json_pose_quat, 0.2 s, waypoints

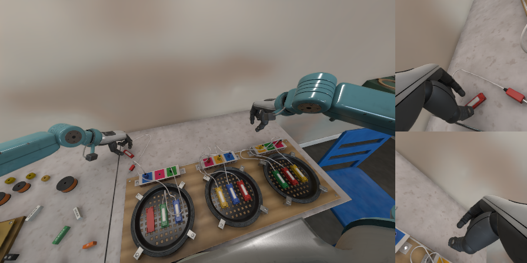R 444 -330 169, 0 0 -100, 100 -8 0, 13, tips 15 27 125, 15 66 125, 6 43 74. L 578 201 24, 0 0 -100, -66 76 0, 14, tips 15 -26 124, 15 -67 126, 6 -44 74. Base. Head -16 48. Camera 161 -22 524, 64 -18 -74, -27 -96 0
{"right": {"position": [0.444, -0.330, 0.169], "rotation": [0.000, 0.734, 0.679, -0.001], "gripper": 0.013, "thumb": [0.015, 0.027, 0.125], "index": [0.015, 0.066, 0.125], "middle": [0.006, 0.043, 0.074]}, "left": {"position": [0.578, 0.201, 0.024], "rotation": [0.001, 0.350, -0.937, 0.000], "gripper": 0.014, "thumb": [0.015, -0.026, 0.124], "index": [0.015, -0.067, 0.126], "middle": [0.006, -0.044, 0.074]}, "base": [0.000, 0.000, 0.000], "head": [-0.277, 0.836]}

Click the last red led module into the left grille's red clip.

{"right": {"rotation": [0.001, 0.734, 0.680, -0.001]}, "left": {"position": [0.578, 0.200, 0.012], "gripper": 0.013, "thumb": [0.015, -0.027, 0.124], "index": [0.016, -0.067, 0.125]}, "head": [-0.274, 0.836]}
